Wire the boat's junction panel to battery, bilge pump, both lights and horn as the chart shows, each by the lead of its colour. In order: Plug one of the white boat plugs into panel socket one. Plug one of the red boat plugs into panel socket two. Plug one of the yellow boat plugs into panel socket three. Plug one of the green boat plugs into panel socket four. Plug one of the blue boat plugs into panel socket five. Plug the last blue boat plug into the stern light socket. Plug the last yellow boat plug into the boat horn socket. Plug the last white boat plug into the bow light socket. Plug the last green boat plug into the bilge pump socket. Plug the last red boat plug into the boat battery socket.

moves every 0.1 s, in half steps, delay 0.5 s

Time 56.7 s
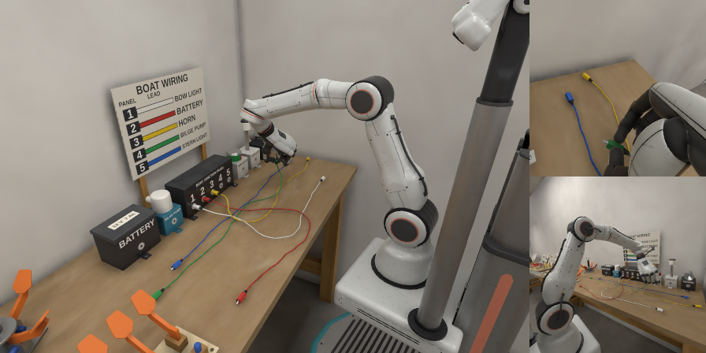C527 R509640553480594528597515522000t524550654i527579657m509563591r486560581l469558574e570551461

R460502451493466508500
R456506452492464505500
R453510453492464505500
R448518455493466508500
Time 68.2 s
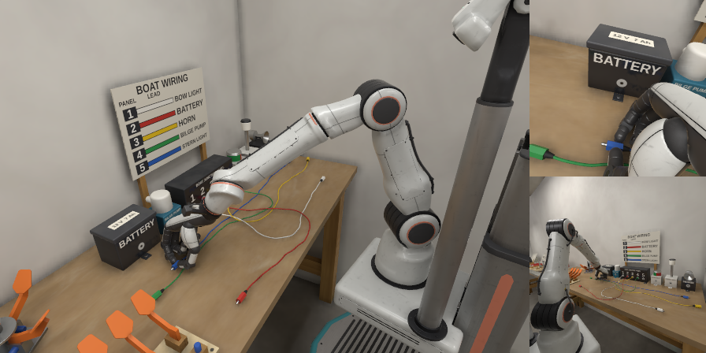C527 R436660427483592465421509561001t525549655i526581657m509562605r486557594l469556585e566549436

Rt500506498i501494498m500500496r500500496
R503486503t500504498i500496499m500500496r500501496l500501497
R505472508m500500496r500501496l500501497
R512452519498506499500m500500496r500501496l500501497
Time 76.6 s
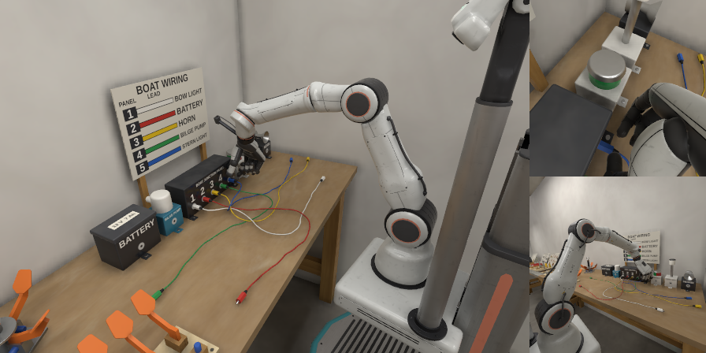C527 R469648538461591483544534583014t524542655i525592657m509562603r486557591l469555583e566552461

R574496565509532493500l501500501
R573500567511534493500
R573504567511536493500
R570508566511534493500
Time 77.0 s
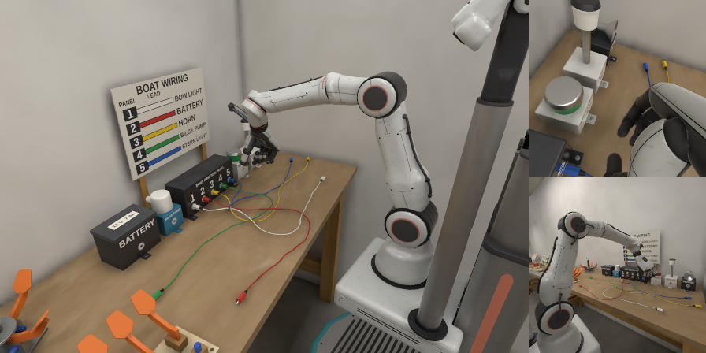C527 R486637543462592495559529576016t524540655i524593657m509562605r486557594l470555584e575548457

R569514568511534493500
R569520568511534493500
R571526567511534493500
R567532563511530493500
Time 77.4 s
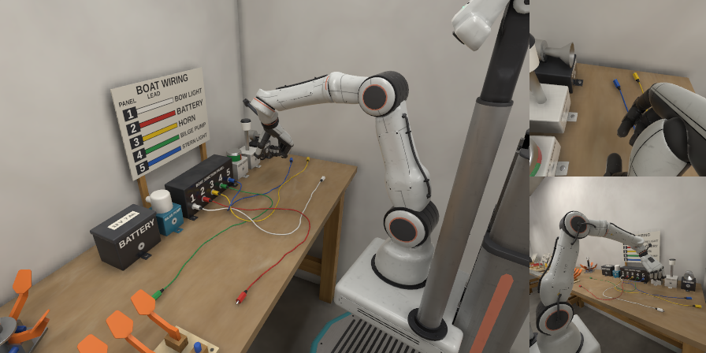C527 R500636557465593508574522563016t524540655i524593657m509562605r486557594l470555585e576548459

R563538561509526493500
R555540552507522494500
R541534539505512498500
R524522522504506499500
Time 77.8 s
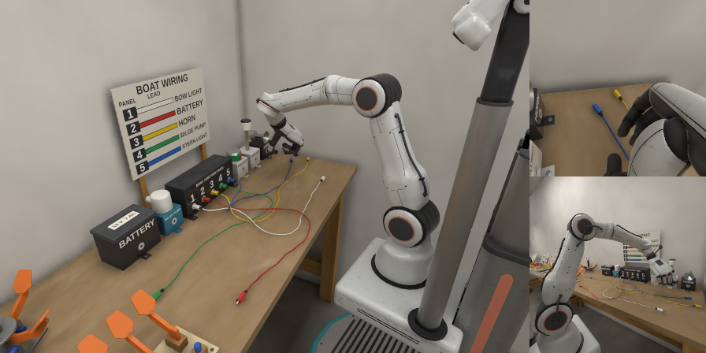C527 R517639574474593525590514541016t524540655i524593657m509562605r486557594l470555585e575550465

R512508509
hold
hold
hold
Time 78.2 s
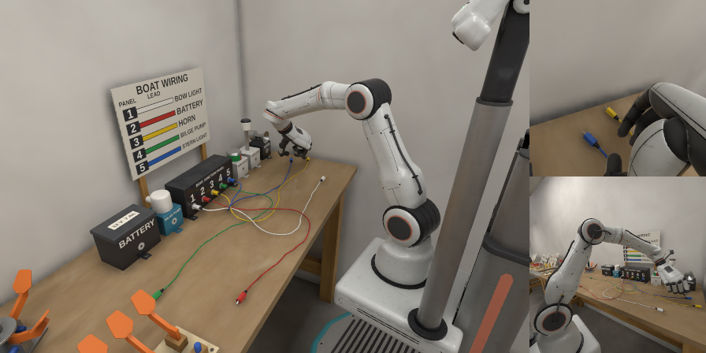C527 R529647586482593533596509527016t524540655i524593657m509562605r486557594l470555585e572555474

hold
R495500513
R491502531500498500500
R489508543
R491514543
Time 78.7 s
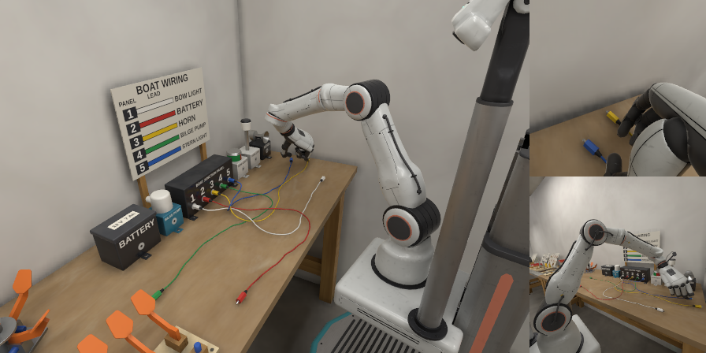C527 R532650589483592535597509524016t524540655i524593657m509562605r486557594l470555585e572556476

R494528528
R498540510t500503500i500497500
R500536500t500505500i501495500
R501526498502498501500i501495500
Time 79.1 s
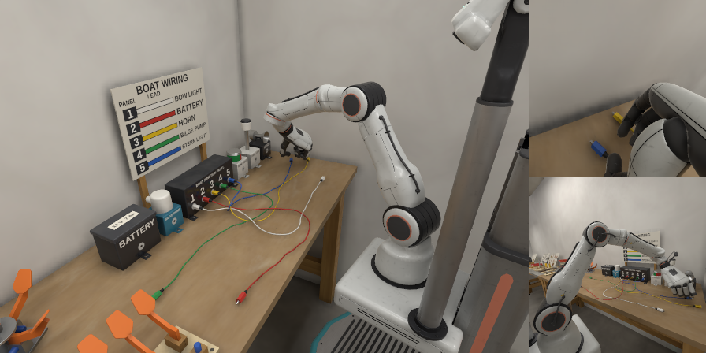C527 R531650593483592534596508525016t524540655i524593657m509562605r486557594l470555585e570558478

R501510498t500503500i501494500
Ri500495500
Rt500502500i500495500
Rt500503500i500495500
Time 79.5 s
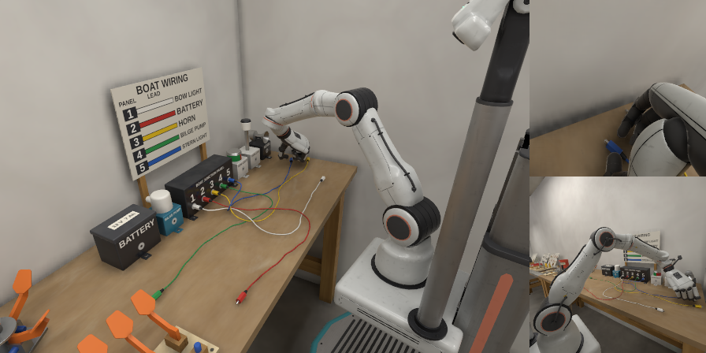C527 R529657599483593534596508525013t524542655i524591657m509562605r486557594l470555585e567563484

Rt500504500i501495500
Rt500504500i501495500
Rt500501499i500498499
Rt500503497i500497497m500500498r500501497l500500498
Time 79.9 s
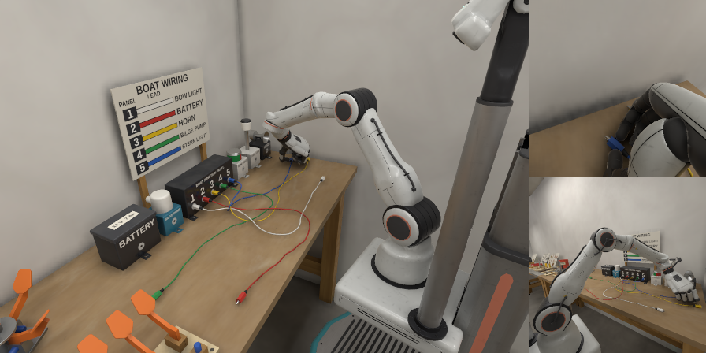C527 R529660599483592535596508526006t524546655i525585657m509562605r486557594l470555585e566563485

Rt501505497i501495497m500500496r500500496l500500497
Rt501504499m500500496r500500496l500500496
Rm500500496r500501497l500501497
R501498498t500504499m500500496r500501496l501501497
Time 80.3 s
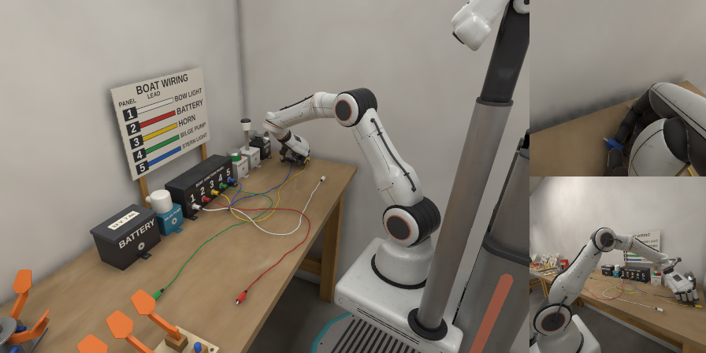C527 R529660599483592534596509526001t524549655i526581658m509562605r486557594l470555585e567563485

R499488496i500496499m500500496r500500496l501501497
R498476493500498500500t501505498m500500496r500501496l501501497
R494456487498488499500m500500496r500501496l500501497
R490444479496478501500t501505498i501496498m500500496r499501496l500501497
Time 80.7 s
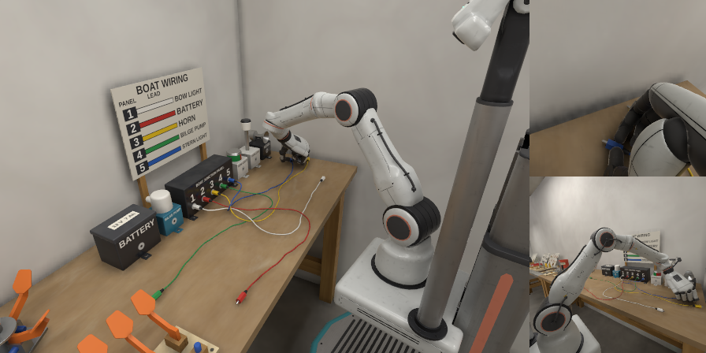C527 R529660599483592534596509526000t524550654i526579656m509562601r486557590l470556581e567563485

R486440474496470501500t501506498i501495498m500500496r499501496l500501497
R482448468494466500500t501507497i501494497m500501496l500501497
R477460464494464500500t501508497i501493497r500502498l500501498
R474468461494464500500t501509496i501492496m500502498
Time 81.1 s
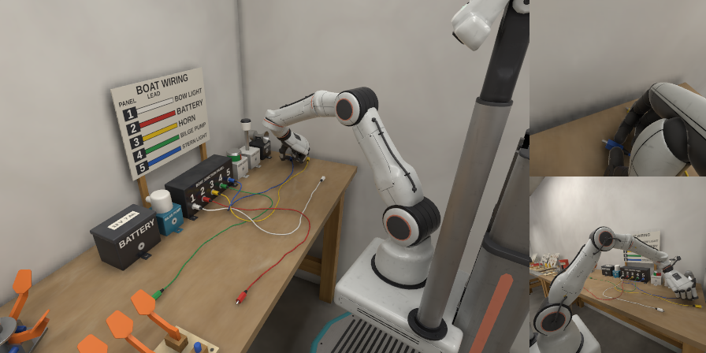C527 R529656598482592534596508527000t524550654i526578657m509562596r486558585l470557577e567562484

R469478461493464502500t502510496i502491495
R464490465493464502500t502511495i502490494
R459508472494464500500
R454522479494464500500i502490495r499501499
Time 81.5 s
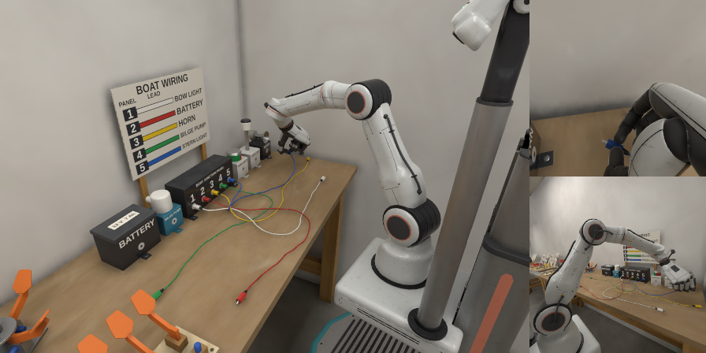C527 R525646592476593527589510545000t524550654i526578657m509562591r486559581l469559573e572555476

R451532488493464502500
R451536495493466502500
R457532501495476502500
R466522505497486503500
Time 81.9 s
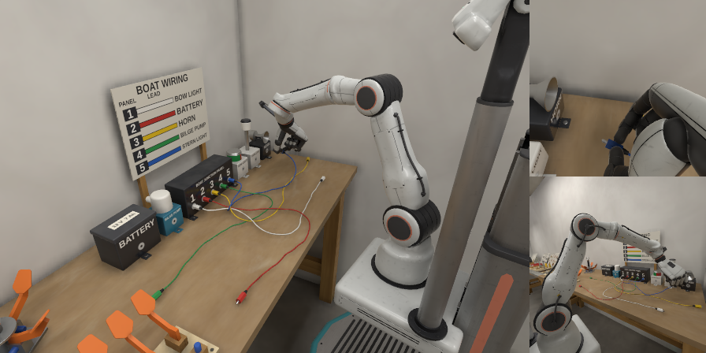C527 R517642583470595513570513570000t524551655i526578657m509564589r486560580l469559572e577551469

R482512504499494502500
hold
Rt501509496i501492495
Rt501506497i501495497
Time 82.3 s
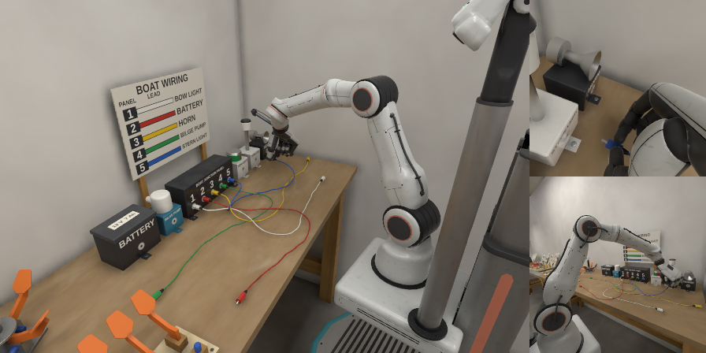C527 R507649580469595501552516584000t525551655i526578657m509564589r485561579l469559572e575552471

R499498502
R486500510500498500500t502509496i502491496m500499501r500500501l501500501
R472500518500494500500t502511495i502490494
R467498520t502512495i502489494r500500499
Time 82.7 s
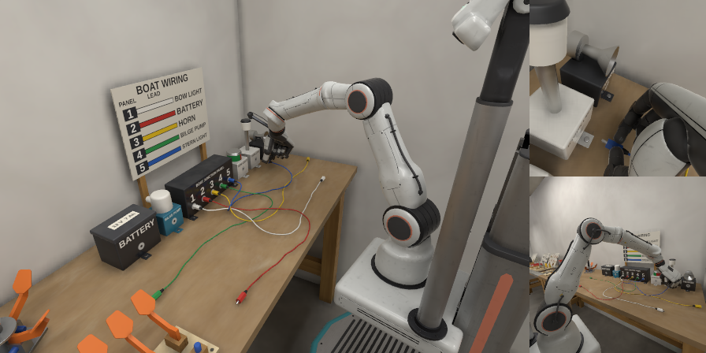C527 R502652581469595498547517587000t524551655i526578657m509564589r485561579l469559572e572554473

R473498516500498500500t502513494i502488493l500500499
R479498510i502488494m500501499
R487498506t502514494i502486493
R493496502t502512495i501489494
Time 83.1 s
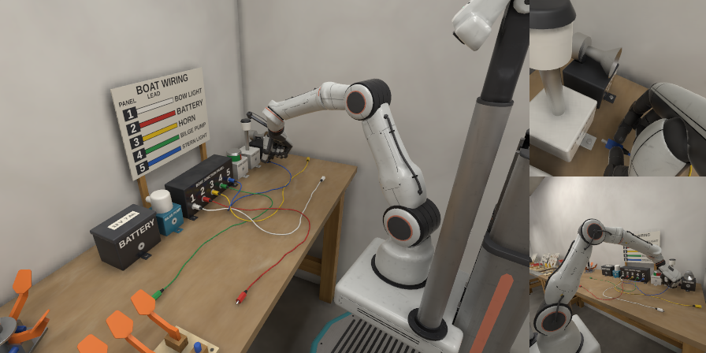C527 R500652582469595497546517587000t525551655i527578657m509564589r485561580l469559573e571555474

R495496502502502501500t502513494i501488493r500501500
R496496501i502488493
R496496499500502500500t503516492i503486491
Rt504518491i504483490
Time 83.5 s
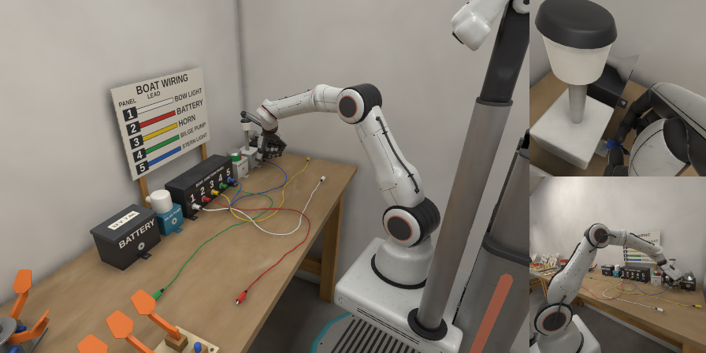C527 R494652585469595496544518588000t525551655i527578657m509564589r486561579l468559572e567559478

R497498501500502500500t504520489i504481488
R496496501t504522488i504479487
R494496500500502500500t505525487i505477485
R491496501502504501500
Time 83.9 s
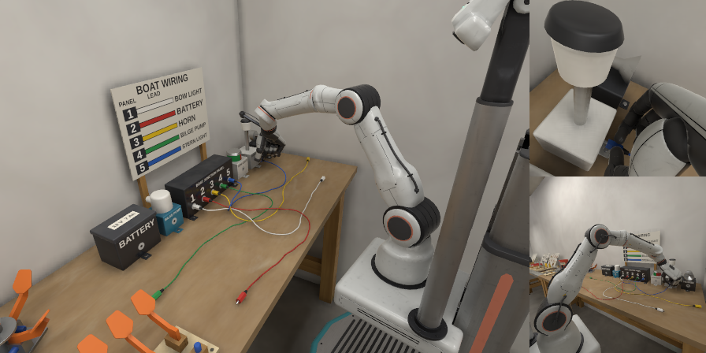C527 R493652586469595497545517588000t524551655i526578657m509564589r486561579l468559572e566560479

R489494502502506501500
R486496503t505524486
R485496505
R485496505
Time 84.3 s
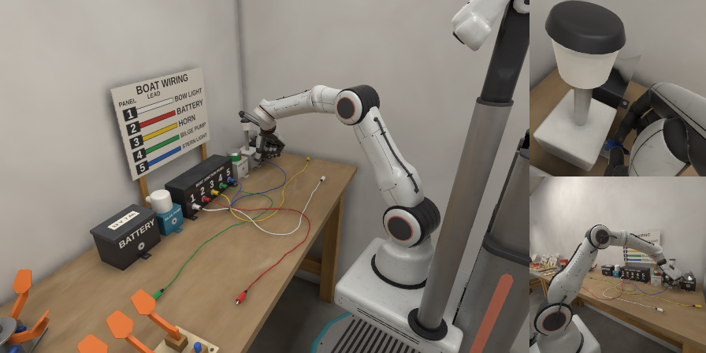C527 R493652586470595497546517587000t524551655i527578658m509564589r486561579l468559572e566560479

R486496503
hold
R488496504
Rt505523487i505476484
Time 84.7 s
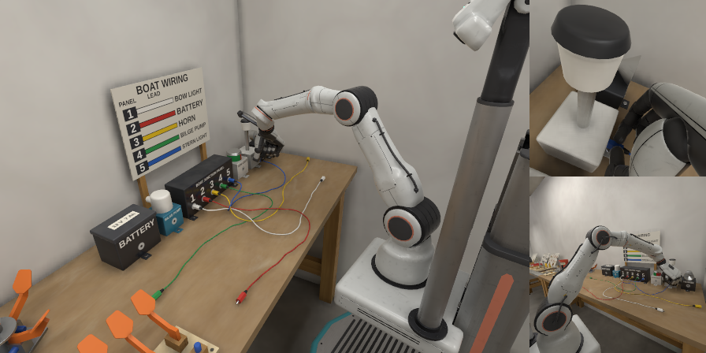C527 R492652586469595499549517585000t524552655i526578658m509564589r486561579l468559572e565561480

hold
R490496503
R498496499500494500500
R507496498500488500500
